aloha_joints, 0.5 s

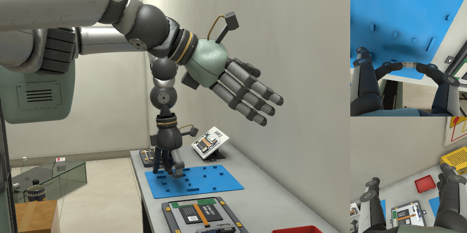R joints 75 126 -64 143 -38 -12 -131, 440 -486 1188, 86 -9 -50, -29 -90 -33, 126, tips 0 -75 145, 23 74 147, 0 74 147, -23 74 147. L joints 92 4 -107 109 -71 -8 -69, 389 -57 886, 6 -6 -100, 12 -99 7, 25, tips 0 24 129, 23 -89 140, 0 -19 130, -23 -90 139. Torso joints 760. Base. Camera 82 -1180 1298, 27 94 -20, 96 -28 -4
[1.602, 0.071, -1.861, 1.905, -1.239, -0.144, -1.204, 0.20, 0.000, 0.024, 0.129, 0.023, -0.089, 0.140, 0.000, -0.019, 0.130, -0.023, -0.090, 0.139, 1.307, 2.197, -1.108, 2.495, -0.664, -0.212, -2.280, 1.00, 0.000, -0.075, 0.145, 0.023, 0.074, 0.147, 0.000, 0.074, 0.147, -0.023, 0.074, 0.147, 0.760, 0.000, 0.000, 0.000]

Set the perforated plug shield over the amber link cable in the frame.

[1.613, 0.283, -1.875, 2.171, -1.209, -0.378, -0.486, 0.08, 0.000, 0.021, 0.128, 0.023, -0.093, 0.136, 0.000, -0.014, 0.129, -0.023, -0.094, 0.136, 1.308, 2.198, -1.117, 2.493, -0.658, -0.214, -2.286, 1.00, 0.000, -0.075, 0.145, 0.023, 0.074, 0.147, 0.000, 0.074, 0.147, -0.023, 0.074, 0.147, 0.761, 0.000, 0.000, 0.000]
